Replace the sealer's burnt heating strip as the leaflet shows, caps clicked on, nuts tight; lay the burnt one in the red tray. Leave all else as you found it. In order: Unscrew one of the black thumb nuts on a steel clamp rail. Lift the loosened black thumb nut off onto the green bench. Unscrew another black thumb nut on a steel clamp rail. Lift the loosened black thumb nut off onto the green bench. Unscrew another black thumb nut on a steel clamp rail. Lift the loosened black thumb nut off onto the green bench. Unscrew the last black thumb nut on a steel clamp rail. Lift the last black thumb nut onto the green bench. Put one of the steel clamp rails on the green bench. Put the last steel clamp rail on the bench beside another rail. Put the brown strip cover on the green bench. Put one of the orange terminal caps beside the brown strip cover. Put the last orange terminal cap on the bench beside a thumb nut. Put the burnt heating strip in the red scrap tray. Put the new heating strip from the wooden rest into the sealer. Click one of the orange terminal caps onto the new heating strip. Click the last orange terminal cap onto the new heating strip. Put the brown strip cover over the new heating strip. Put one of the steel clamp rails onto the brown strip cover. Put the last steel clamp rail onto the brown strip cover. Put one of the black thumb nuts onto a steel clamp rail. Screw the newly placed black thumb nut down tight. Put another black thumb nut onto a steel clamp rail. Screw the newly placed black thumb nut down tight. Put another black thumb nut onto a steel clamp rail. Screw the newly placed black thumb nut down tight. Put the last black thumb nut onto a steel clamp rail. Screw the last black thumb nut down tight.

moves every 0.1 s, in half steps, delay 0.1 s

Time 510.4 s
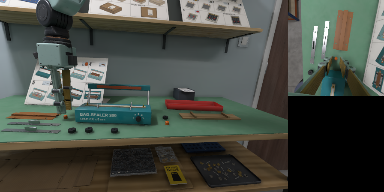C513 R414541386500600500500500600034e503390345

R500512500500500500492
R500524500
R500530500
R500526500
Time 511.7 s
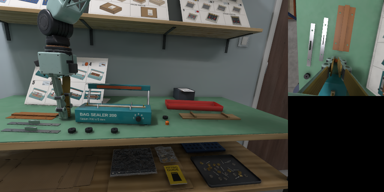C513 R414548386500600500500500600014e500393346

hold
hold
R502486501
R502470501
R508446500
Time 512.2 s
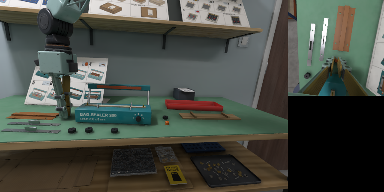C513 R414546386500600500500500600014e501393346

R518432501
R544422501
R565424501
R577440501
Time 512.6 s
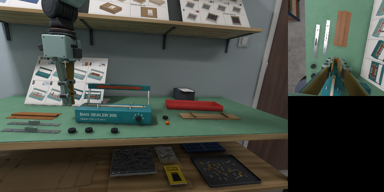C513 R420532386499600501500499600014e508383344

R577462502
R564490503
R549506503
R527518500
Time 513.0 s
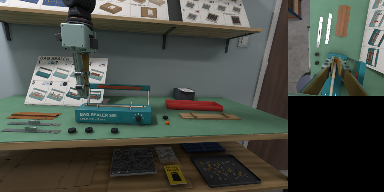C513 R436525387498600500500500600014e521371343

R508520500
hold
hold
R500500500
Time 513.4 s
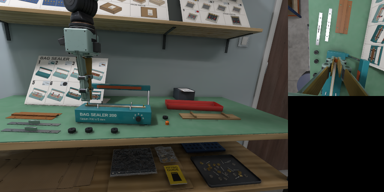C513 R437528387500600500500500600014e521372343

hold
hold
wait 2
R501502498
R501504498
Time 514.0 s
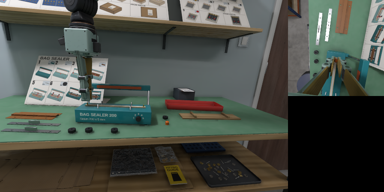C513 R438528387500600500500500600014e521372343

R500506500
R500508500
R500510500
R500510500
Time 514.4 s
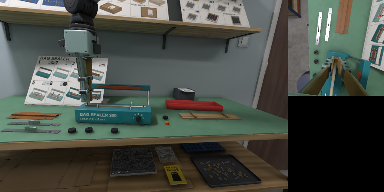C513 R438530386500600500500500600014e520372344

R500510500
R500508500
hold
hold
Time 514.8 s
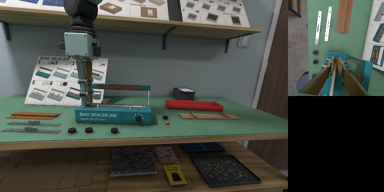C513 R438532386500600500500500600014e519373344

hold
R500504500
R500508500
R500510500
R500510500
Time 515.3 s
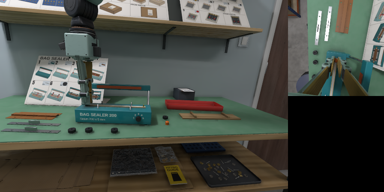C513 R438532387500600500500500600014e519373344

R500512500
R500514500
hold
hold
R500508500
R500502500
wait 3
R500502500500502500512
hold
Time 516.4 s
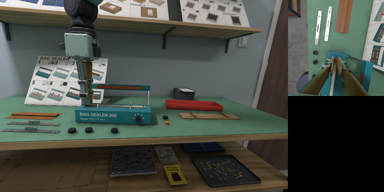C513 R438532387500600500500500600014e519373344

R500502500500500500500
hold
hold
hold
R500484500500500500508
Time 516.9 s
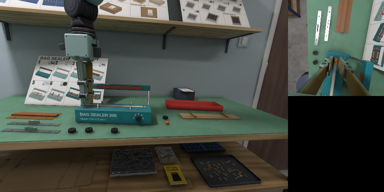C513 R438532387500600500500500600026e519373344

R504468499500502500500
R521452498500518500500
R545452497500536500500
R575456494500550500500
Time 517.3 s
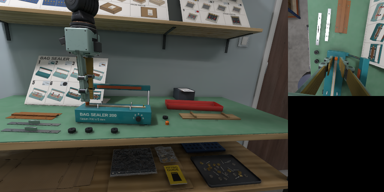C513 R439526386500600500505500600034e522370343

R597468492498558499500
R607480491498562499500
R610488490499562498500
R610494490499562496500
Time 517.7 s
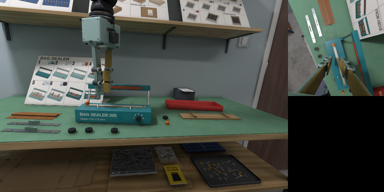C513 R458519385498600500545500589034e538358339

R609500491497562495500
R609506491497560495500
R610510490497560495500
R610516490499562496500
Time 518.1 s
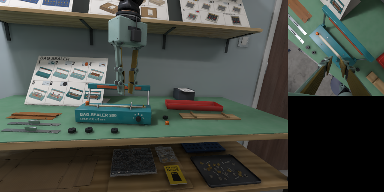C513 R482519383498600500581501559034e552350337

R607524491499562496500
R605532490499560496500
R600540493499560496500
R586548493499556496500
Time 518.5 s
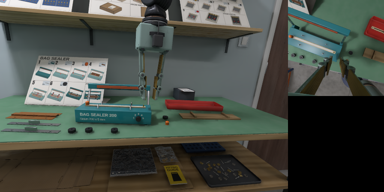C513 R505524381498600500599502517034e563345336

R569554494499548496500
R545554495499540496500
R526550497499532496500
R511538499499520496500
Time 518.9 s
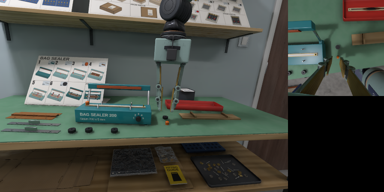C513 R520535380498600500598502479034e563346342

R504526499501510498500
R500512500
R500504500
hold
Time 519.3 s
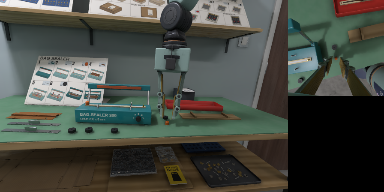C513 R522541379499600500595501469034e559349346

hold
R500512500500500500492
R500524500
R500530500
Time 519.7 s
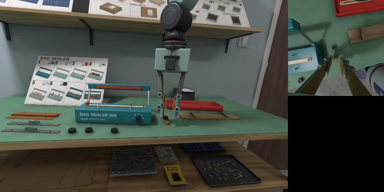C513 R522541379500600500595500469034e559350346

R500526500
R500520500
R500514500
R500508500
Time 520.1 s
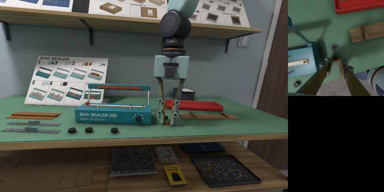C513 R522547379500600500595500469026e555353350

hold
hold
hold
R500500500500500500482
hold
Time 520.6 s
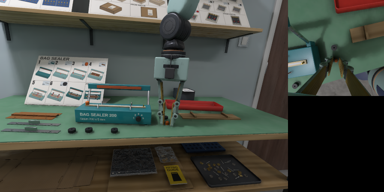C513 R522548379500600500595500469026e554354351

hold
hold
hold
hold
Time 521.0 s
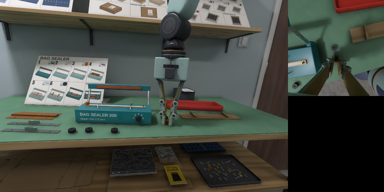C513 R522548379500600500595500469014e554354351

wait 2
R500486500
R500470500500506500500
R496450501500528500500
R486438504500552500500
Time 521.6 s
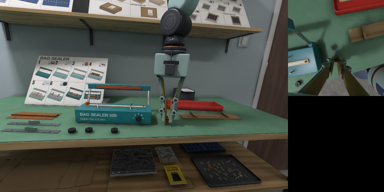C513 R522544379499600500594501465014e556352349

R473430506499568498500
R456432514498574499500
R443442516498576499500
R436452518498576499500
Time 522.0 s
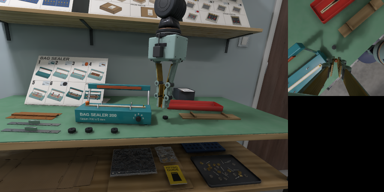C513 R515529381500600500565500424014e563346340

R429468520500572500500
R429482520499568502500
R442506518499560502500
R462524514501546502500
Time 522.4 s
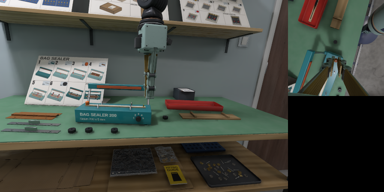C513 R500523385501600500517500401014e560347339

R479530506501526504500
R494522500
R501512498501502502500
hold
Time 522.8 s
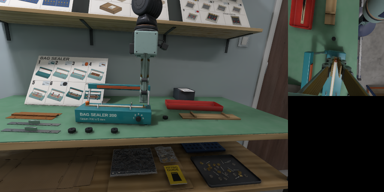C513 R497528387500600500500500400014e554350342

hold
hold
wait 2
R499504502
R499506502
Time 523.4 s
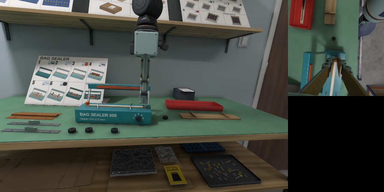C513 R497528387500600500500500400014e554350342

R500508500
R501508498
R500510500
R500510500
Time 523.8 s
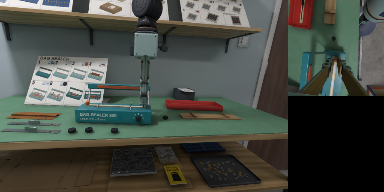C513 R497530387500600500500500400014e553351343

R500508500
R500506500
hold
hold
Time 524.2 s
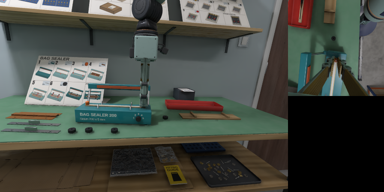C513 R497532387500600500500500400014e552352344

hold
R500504500
R500508500
R500508500
R500510500
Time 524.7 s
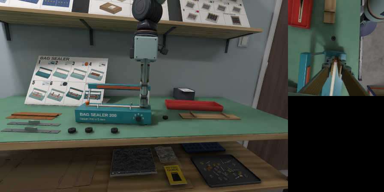C513 R497532387500600500500500400014e552352344

R500512500
R500514500
hold
hold
R500508500
R500502500
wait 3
R500502500500500500512
hold
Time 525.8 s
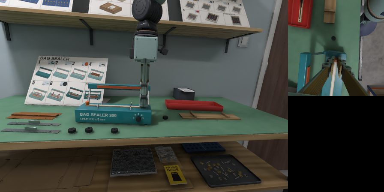C513 R497532387500600500500500400013e552352344

hold
hold
hold
hold
R500484500500500500508
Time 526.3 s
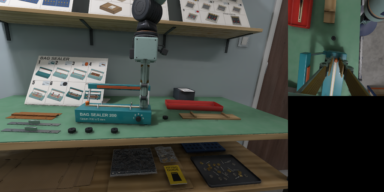C513 R497532387500600500500500400026e551352344

R496468499
R472460496
R442466493
R413478490
